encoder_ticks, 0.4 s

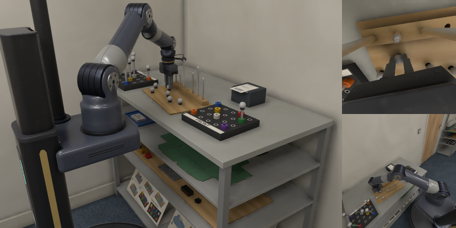R joints -35 66 48 0 67 36, 561 357 32, 0 -1 -100, 0 -100 1, 23. Torso joints 527. Base. Camera -286 -1011 556, 49 78 -39, 84 -54 -2
1644,2797,2593,2045,2807,2453,23,527,0,0,2048

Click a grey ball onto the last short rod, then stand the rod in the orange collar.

1648,2758,2563,2045,2875,2448,13,527,0,0,2048
